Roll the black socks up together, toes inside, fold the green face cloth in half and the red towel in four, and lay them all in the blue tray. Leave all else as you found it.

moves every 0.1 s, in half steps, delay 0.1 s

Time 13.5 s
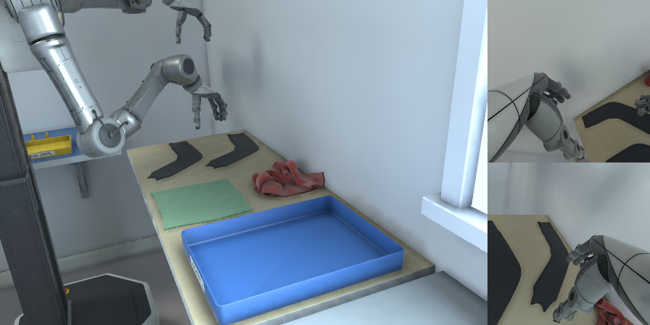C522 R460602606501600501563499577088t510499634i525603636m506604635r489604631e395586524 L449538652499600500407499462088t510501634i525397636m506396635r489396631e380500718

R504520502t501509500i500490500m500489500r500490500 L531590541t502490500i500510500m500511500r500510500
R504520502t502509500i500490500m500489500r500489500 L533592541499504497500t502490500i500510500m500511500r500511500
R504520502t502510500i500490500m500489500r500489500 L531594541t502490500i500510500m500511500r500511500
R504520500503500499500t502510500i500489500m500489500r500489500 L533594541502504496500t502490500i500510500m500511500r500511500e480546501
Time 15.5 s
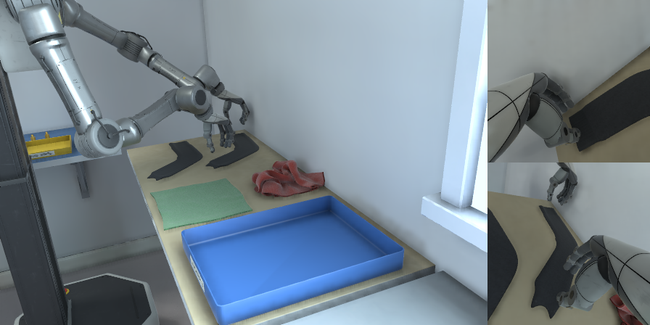C522 R467626609501600502563498577044t514521634i525580635m507581635r489581631e393587523 L481627685501600500404501471039t514477634i525422635m506421635r489421631e376544702

L498498499
hold
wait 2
L497496497
hold
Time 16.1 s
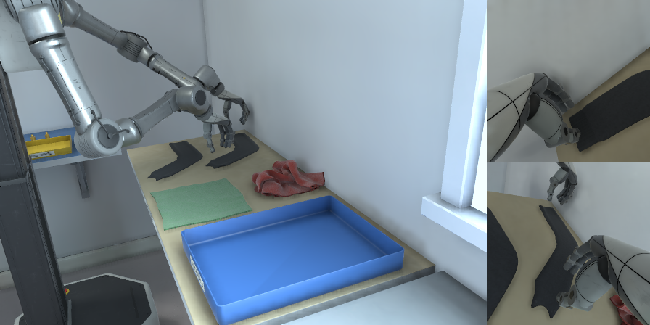C522 R467626609501600502564498577044t514521634i525580635m507581635r489581631e393587523 L481627685502600500404502470039t514477634i525422635m506421635r489421631e376545702

L498496499
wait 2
R498506499 L498504499
R498514499 L496514498
R498526499 L496528500
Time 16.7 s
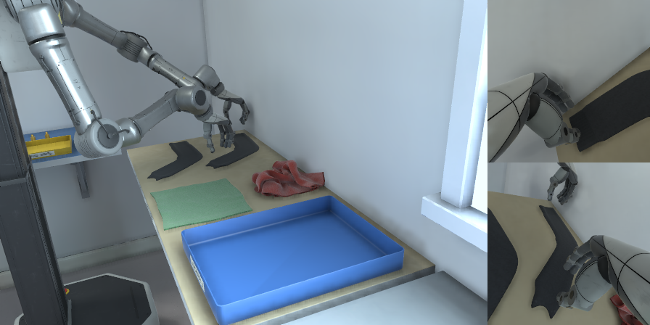C522 R467627609501600502564498577044t514521634i525580635m507581635r489581631e393587523 L481627685502600500404502470039t514477634i525422635m506421635r489421631e376545702

R497536501 L496536500
R497540501500498500500 L496538500
R498536499 L496536500
R498528499 L498528499
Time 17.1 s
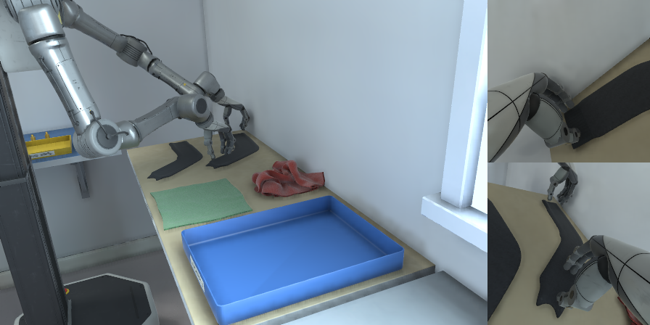C522 R467634609501600501563498578044t514521634i525580635m507581635r489581631e392587524 L481634685501600500404501471039t514477634i525422635m506421635r489421631e376549698

R496520498 L498518499
R496512498 L497512497
R498508499 L496508498
hold
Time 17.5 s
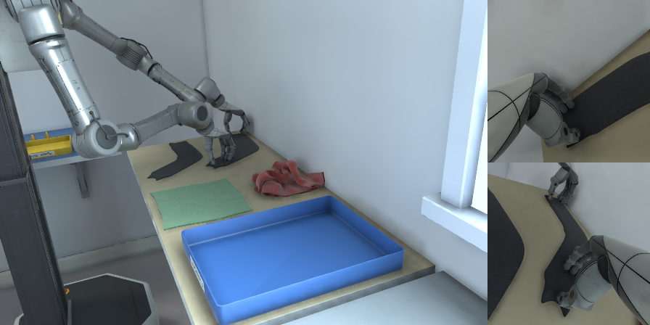C522 R467639609501600502563498578044t514521634i525580635m507581635r489581631e391588525 L481639685502600500404502471039t514477634i525422635m506421635r489421631e376552695

hold
hold
Ri500501500 L498502499
R498504499 L498504499
hold
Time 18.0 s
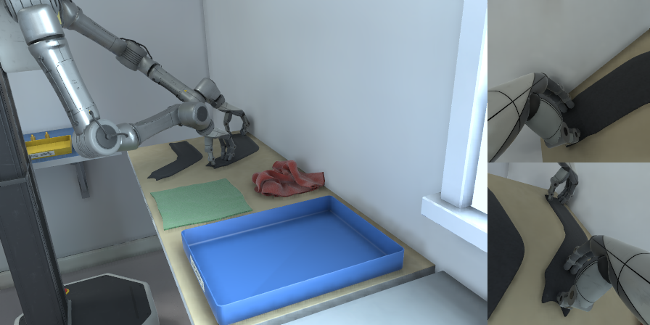C522 R467640609501600502563498578044t514521634i525580635m507581635r489581631e391587525 L481640685502600500404502470039t514477634i525422635m506421635r489421631e377552694

hold
hold
Rt501503500i500497500m500497500r500496500 Lt501497500i500503500m500503500r500504500
Rt501505500i500496500m500495500r500495500 Lt501495500i500504500m500505500r500505500
Ri500496500r500495500 Li500504500r500505500
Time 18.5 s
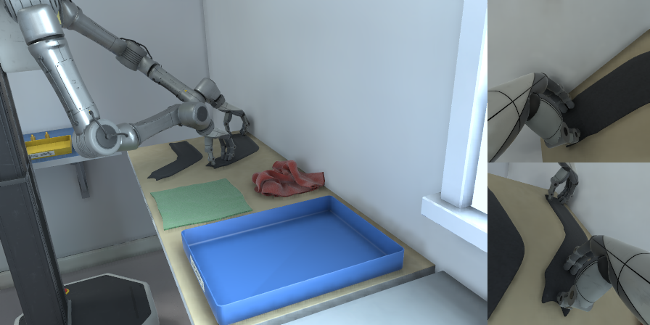C522 R467640609501600502563498578042t514521634i525579635m507579635r489579631e392587525 L481640685502600500404502470037t514477634i525423635m506423635r489423631e377552694

Ri500496500m500495500r500495500 Lt501496500i500504500m500505500r500505500
Rt501504500i500496500m500495500r500495500 Lt501496500i500504500m500504500r500505500
R499504497i500496500m500495500r500495500 Li500504500m500504500r500505500
Rt501504500i500496500m500495500r500495500 Lt501496500i500504500m500504500r500505500
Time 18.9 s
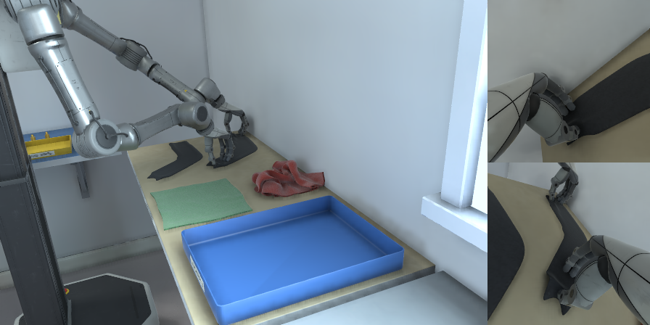C522 R467640610501600502563498578032t514525634i525574635m507573635r489572631e392587525 L481640685502600500404502470028t515473634i525428635m506429635r489429631e377552694

Rt501504500i500496500m500495500r500495500 Lt501496500i500504500m500504500r500505500
Rt501504500i500496500m500495500r500495500 Lt501496500i500504500m500504500r500505500
Rt501504500i500496500m500495500r500495500 Lt501495500i500504500m500504500r500505500
Rt501504500i500496500m500495500r500495500 Li500504500m500504500r500505500
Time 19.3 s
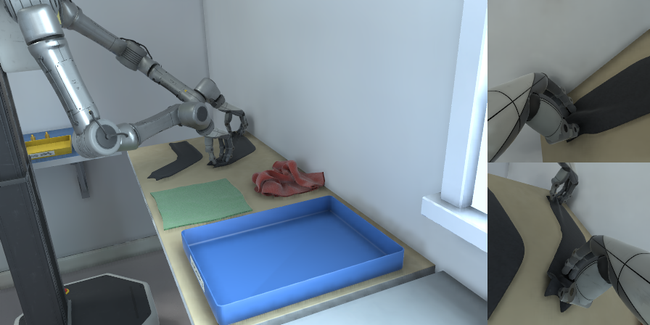C522 R467640609501600502563498578023t515529634i524569635m507568635r489566631e392587525 L481640685502600500404502470019t515469634i525433635m506434635r489436631e377552694

Rt501505500i500496500m500495500r500495500 Lt501495500i500504500m500504500r500505500
Ri500496500m500495500r500495500 Lt501495500i500504500m500504500r500505500
Rt501505500i500496500m500495500r500495500 Li500504500m500504500r500505500
Rt501504500i500496500m500495500r500495500 Lt501495500i500504500m500504500r500505500
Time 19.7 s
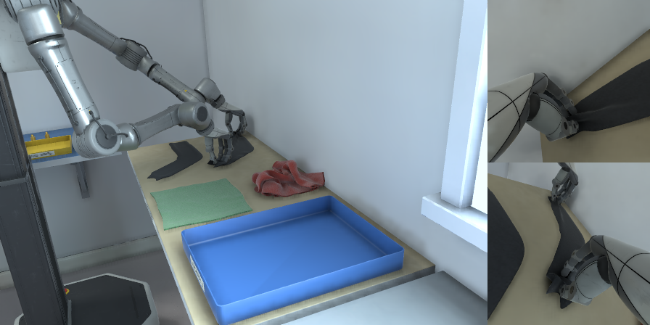C522 R467640609501600502563498578013t516533634i524563635m507562635r489560632e392587525 L481640685502600500404502470009t516464634i525439635m506439635r489442632e377552694

Rt501504500i500496500m500495500r500494500 Lt501495500i500504500m500504500r500506500
Rt501504500i500496500m500495500r500494500 Lt501495500i500504500m500504500
Rt501505500i500496500m500495500 Lt501495500i500505500m500505500
Rt501505500i500496500m500495500 Lt501494500i500505500m500505500
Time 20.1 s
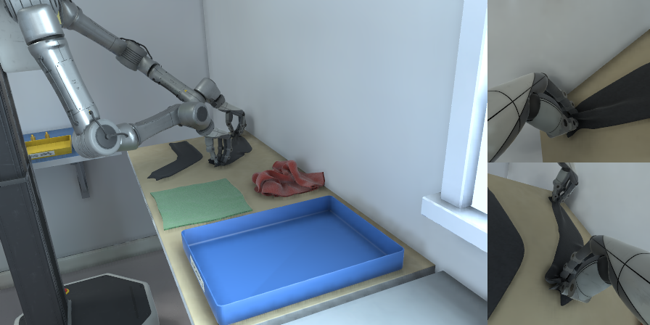C522 R467640610501600502563498578003t516538634i524558635m507556635r489553632e392587525 L481639685502600500404502470001t517461635i525443636m506443635r489448632e377552694

Rt501505500i500496500m500495500 Lt500499500i500506499m500506500
Rt501506500i500496500m500499500 Lt501489497i499505498m500504498
Rt501504499m499498499 Lt503478492i497512495m499507496
Rt502514496i499493498m499494498 Lt504467486i496515493m499509494
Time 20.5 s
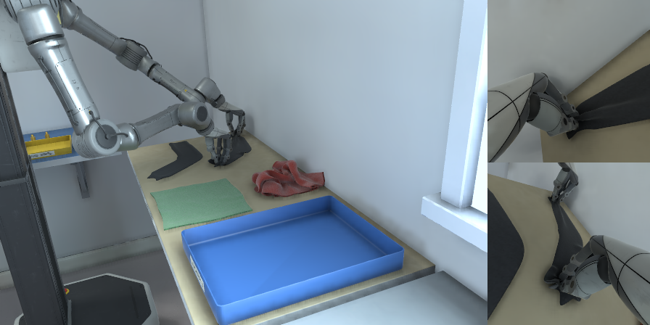C522 R467639610502600502563498578000t517539635i525555636m507554636r489551632e392587525 L481639685502600500404502470000t516462636i525447635m507445636r489449632e377552694

Rt503525490i497487494m499491496 Lt505465485i496516493m499511494
Rt504532486i496484492m499489495 Lt504465485i495514493
Rt504531486 Lt504465485
R499502497t504530487 L496502498t504466485i497516493m499509496
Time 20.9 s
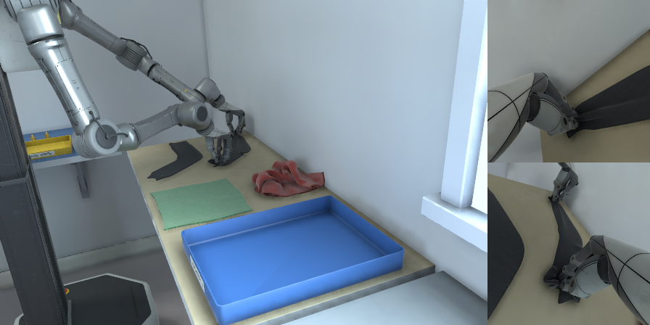C522 R467639610501600502563498578000t517542635i525555636m506552636r489551632e392587525 L481639685502600500404502470000t517461636i524448635m507446635r489449632e377552694

R499496497t504530487 L496496498t504466485i496515493
R498484499t504530487 L496484498t504466485e502488512
R499468502t504530487 L497468497t504466485
R498458504t503529487 L498456495t504466486
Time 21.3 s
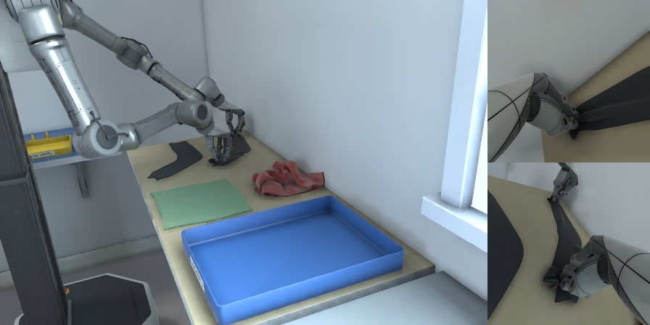C522 R467638610501600502563498578000t517542635i524555636m505552636r489551632e392588525 L481638685502600501404502470000t517460635i526449635m506448635r489449632e376551696

R498454504t503529487 L496454494t504466486
R499462502t503529487 L497462497t504466486
R500474500t503529487 L498474495t504466485
R500484500t503529487 L499484497t504466485
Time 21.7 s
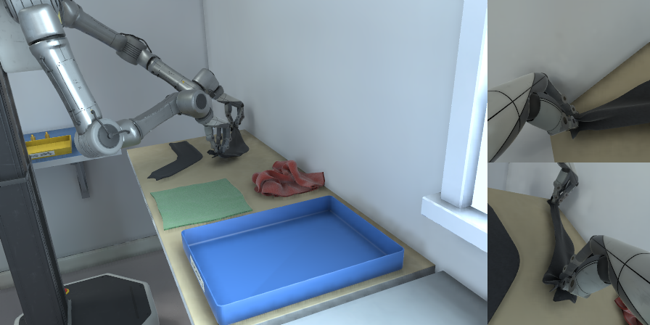C522 R467629611501600502563498578000t517542635i524555636m505552636r489551632e393587524 L480629684502600500404502470000t517460636i526449635m506448635r489449632e376547701

Rt503529487 Lt504466485
Rt503529487 Lt504466485
Rt503529487 Lt504466485
Rt503529487 Lt504466485
Rt503529487 Lt504466485
Rt503529487 Lt504466485
R496496498t503529487 L494496498t504466485
R491488496t503529487 L489486495t504466485
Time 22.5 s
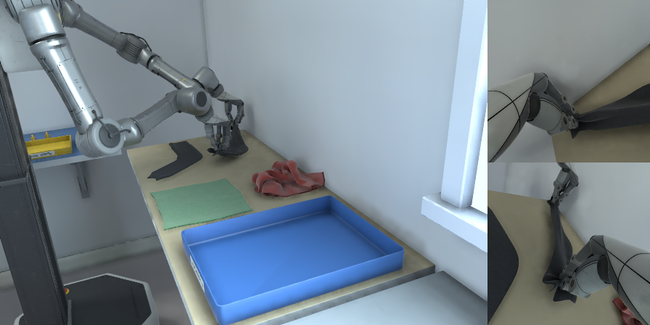C522 R467628611501600502563498578000t517542635i524555636m505552636r489551632e394587525 L480628684502600500404502470000t517460636i526449635m506448635r489449632e376546701

R484476491t503529487 L480476492t504466485
R474464485t503529487 L465462486500498500500t504466485e482484527
R464456481500498500500t503529487 L452456480t504466485e475482535
R453460477500496500500t503529487 L439458475500496500500t504466485e467490534
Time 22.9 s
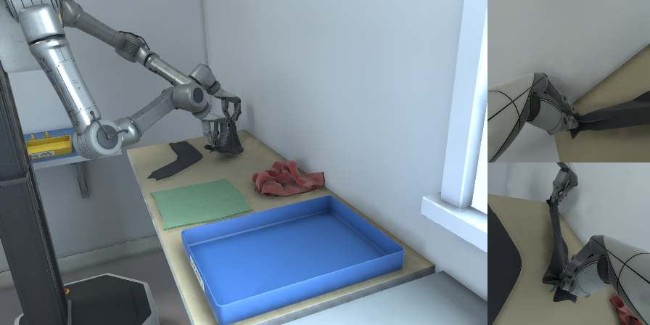C522 R464623609501600502563498578000t517542635i524555636m505552636r489551632e392587523 L476623682502600500405502470000t517460636i526449635m506448635r489449632e372544706

R447470472500492500500t503529487 L428470471500492500500t504466485e461500527
R441482470500488500500t503529487 L422482468499488502500t504466485
R439496469502486501500t503529487 L419496467499486502500t504466485
R439506469502488501500t503529487 L421506466501488503500t504466485
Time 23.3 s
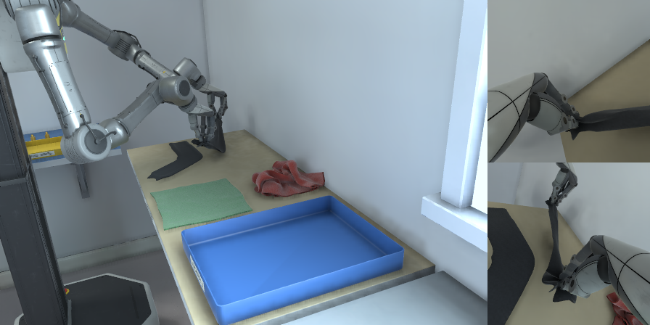C522 R453617603502600502558497581000t517542635i524555636m505552636r489551632e386588515 L462617677502600500407502464000t517460636i526449635m506448635r489449632e363544712

R443512470500490500500t503529487 L426514470501492503500t504466485e464522503
R450522473500494500500t503529487 L433522473499494502500t504466485e468520500
R454530475t503529487 L437528474t504466485e467524497
R454532479t503529487 L441532476t504466485e467526495
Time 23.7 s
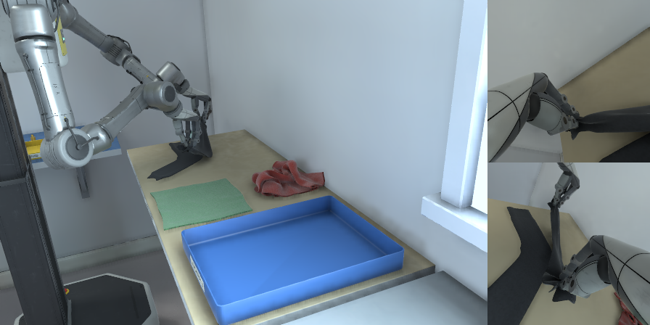C522 R441619597502600503552496585000t517542635i524555636m505552636r489551632e377588506 L446619670502600501409502458000t517460636i526449635m506448635r489449632e354549713

R454532481t503529487 L442534478t504466485e467524495
R451532482t503529487 L442534483t504466485e465522495
R448532485t503529487 L443532486t504466485e463520496
R445534491t503529487 L444532490t504466485e462518498
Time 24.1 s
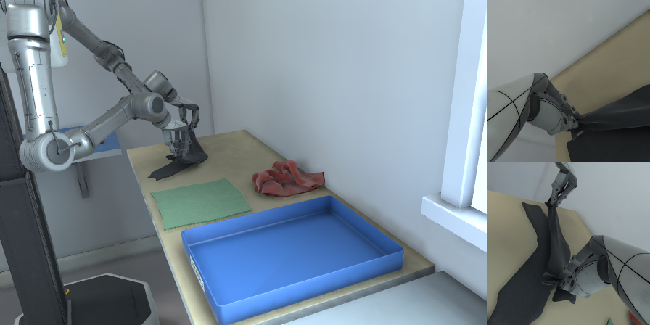C522 R431626593502600503552496585000t517542635i524555636m505552636r489551632e366587501 L434627666502600500409502458000t517460636i526449635m506448635r489449632e346554712

R448534494500498500500t503529487 L448532494t504466485e464514498
R461534501t503529487 L461530501t504466485e470510499
R474532507t503529487 L474526507t504466485e480506501
R486526507t503529487 L486520507t504466485
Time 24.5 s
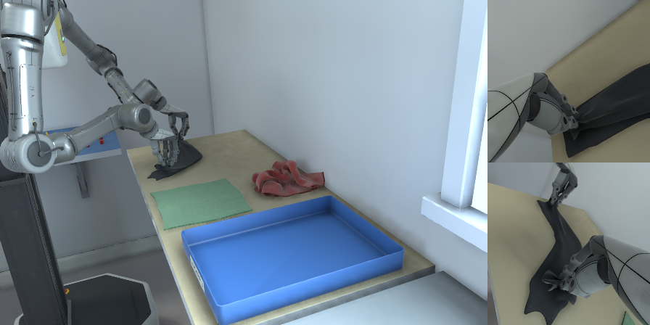C522 R421634592502600503552496586000t517542635i524555636m505552636r489551632e356587500 L423633664502600501409502458000t517460636i526449635m506448635r489449632e338557712

R495516507t503529487 L497510507t504466485
R500506504t503529487 L500504504t504466485
R500502500t503529487 Lt504466485
Rt503529487 Lt504466485
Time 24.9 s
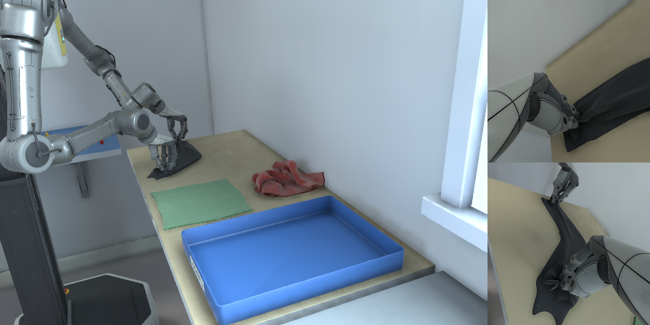C522 R419638594502600503552496586000t517542635i524555636m505552636r489551632e354587501 L422637666501600500409501458000t517460636i526449635m506448635r489449632e336558712

Rt503529487 Lt504466485
Rt503529487 Lt504466485
Rt502523490i498488495m501496497r500504500 Lt503473489i496508496m500502497r500495501
Rt499503497i500505500m501511500r500512501 Lt500496496i499490501m501486500r499484502
Rt497484499i501520500m501520500r500523501 Lt497517499i500474501m501477501r500474500
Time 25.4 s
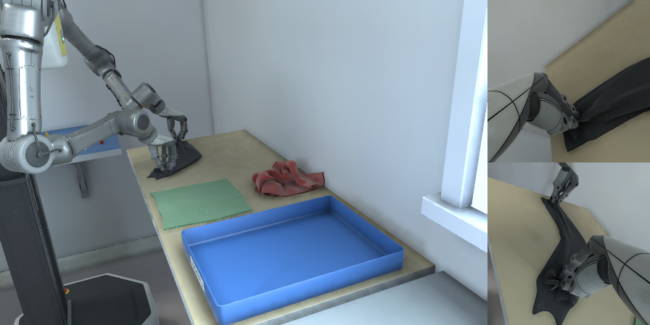C522 R419638594502600503552496586000t517542635i524556636m506552636r489552631e354587501 L422637666501600500409501458000t517459635i526448635m506447635r489448632e336558712

Rt496478500i500523499m500523500r500526501 Lt496526500i500476501m500474501r500474499
Rt496479501i500519499m500519500r500516499 Lt496524501i499477499m500480500
Rt498491501i500508500m500510500 Lt498511500i499490499m500490500r500492499
Rt500498500m500503500r500501499 Lt500503500m500497500
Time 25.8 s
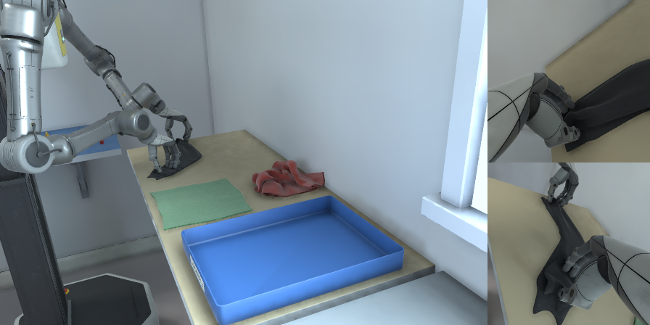C522 R420638594502600503552496586037t514524634i525578635m507576635r489579632e354587501 L422637666501600500409501458043t514480634i525420636m506419635r489418632e336558712

hold
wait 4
L499496497
hold
hold
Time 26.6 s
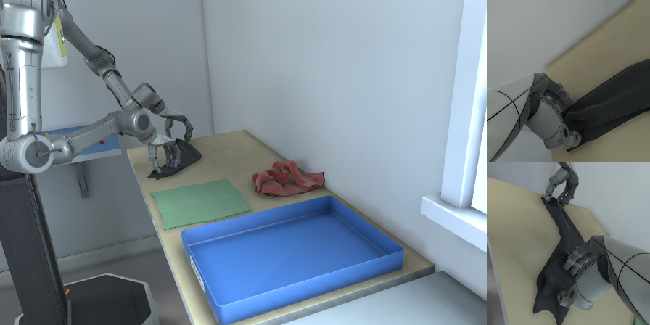C522 R419638594502600503552496586041t514522634i525580636m507579635r489580631e354587501 L422637666501600500409501458050t513483634i525416635m506416636r489416631e336558712

L498498499
R498496499 L498494499
R498494499 L498488499
R499488497 L496474505
R498478495 L492456510
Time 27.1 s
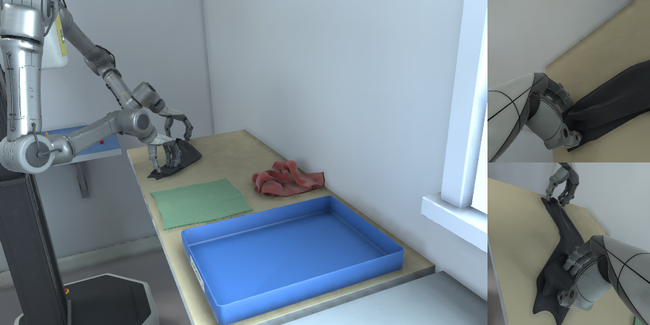C522 R419638594502600503552496586041t514522634i525580636m507579635r489580631e354587501 L422635666501600500409501458050t513483634i525416635m506416636r489416631e336557712

R496470494503500499500 L487438521502502501500e491460533
R495470491505500498500 L481428531502506501500e486442546
R494472489506500496500 L471424544499506502500e473430551
R493478486506500496500 L465426553498506504500e461422553
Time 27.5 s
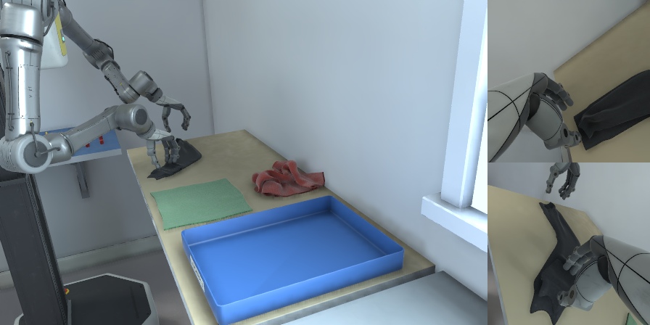C522 R419632593503600505552494585041t514522634i525580636m507579635r489580631e353586499 L419623671502600501409502460050t513483634i525416635m506416636r489416631e333549719

R494484489506500496500 L463430558499506502500e454416550
R497486492 L461434564
R498490495503500499500 L464440563499502502500
R497494497 L466448557
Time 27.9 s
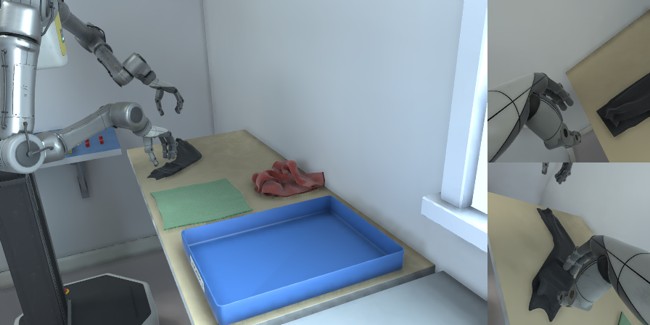C522 R418628591505599509551490585041t514522634i525580636m507579635r489580631e351585496 L411608684501600500407501463050t513483634i525416635m506416636r489416631e323532729

R499496497 L473460545
R499496497 L481472531
L490484515
hold
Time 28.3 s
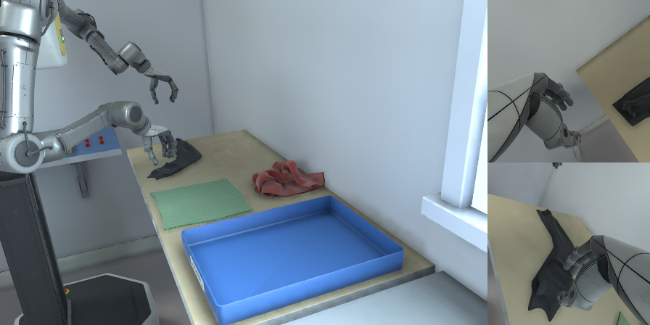C522 R418627591506599509551489585041t514522634i525580636m507579635r489580631e351585495 L406600694500600500407500463050t513483634i525416635m506416636r489416631e314519734

hold
hold
L499498497
R497500497
R494504493
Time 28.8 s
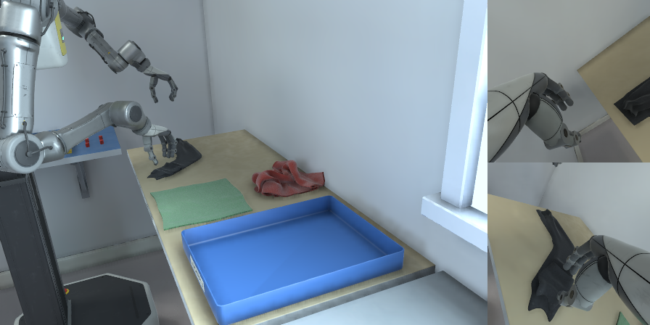C522 R418627591505599509551489585041t514522634i525580636m507579635r489580631e351584495 L405599695500600500407500463050t513483634i525416635m506416636r489416631e314518734

R489510489500502500500
R486520488
R486528488
R487536488
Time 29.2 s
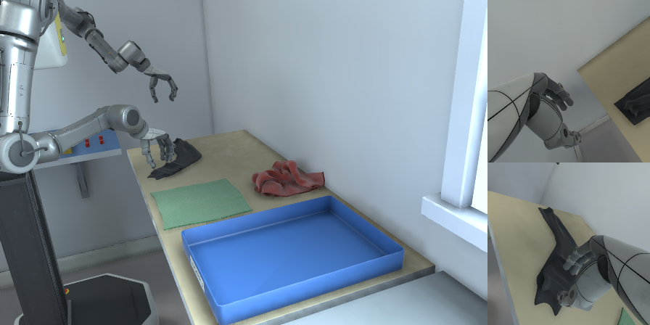C522 R416631589505599509552489585041t514522634i525580636m507579635r489580631e348584495 L405599695500600500407500463050t513483634i525416635m506416636r489416631e314518734

R492536493
R497530497
R499522497
R499512497
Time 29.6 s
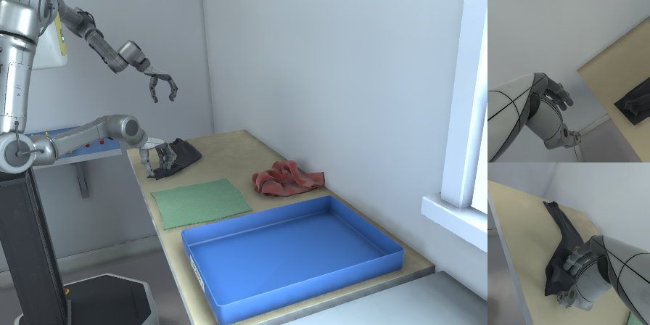C522 R415638588505599509552489585041t514522634i525580636m507579635r489580631e346583494 L405599695500600500407500463050t513483634i525416635m506416636r489416631e314518734

R499506497
hold
hold
hold
Rt500502501i500497500m500497500r500497500
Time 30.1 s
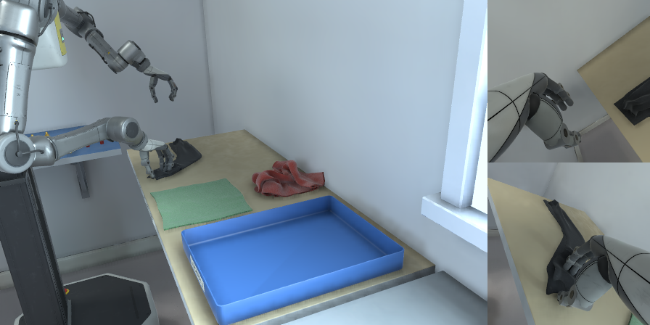C522 R415639588505599509552489585041t514523634i525580636m507579635r489580631e346583494 L405599695500600500407500463050t513483634i525416635m506416636r489416631e314518734

Rt501504501i500494500m500495500r500495500
Rt501505500i500494500m500495500r500495500
Rt501506500i500494500m500495500r500495500
Rt501506500i500494500m500495500r500495500
Rt501505500i500494500m500495500r500495500
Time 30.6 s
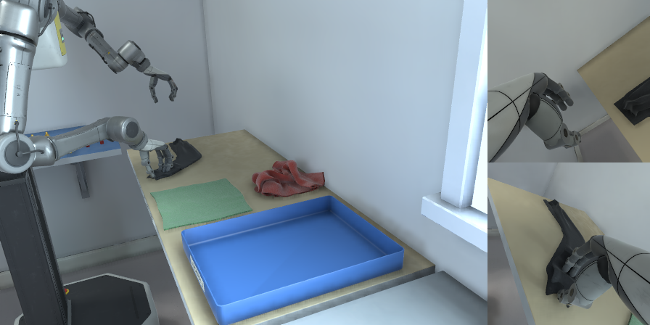C522 R415639588505599509552490585032t514526634i525574636m507574636r489574631e346583494 L405599694500600500407500463050t513483634i525416635m506416636r489416631e314518734

Rt501506500i500493500m500494500r500495500
Rt501506500i500493500m500494500r500495500
Rt501506500i500493500m500494500r500495500
Rt501506500i500493500m500494500r500495500
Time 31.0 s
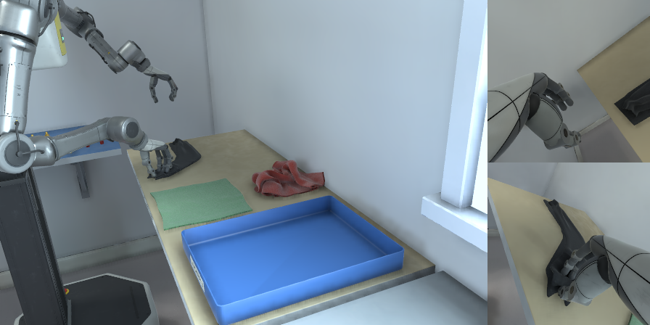C522 R415639588505599509552490585019t515531635i525565636m507567636r489568631e346583494 L405599695500600500407500463050t513483634i525416635m506416636r489416631e314518734

Rt501506500i500493500m500494500r500495500
Rt501506499i500492499m500494499r500495500
Rt501506500i500492499m500494500r500495500
Rt501506500i499494499m500494500r500495500
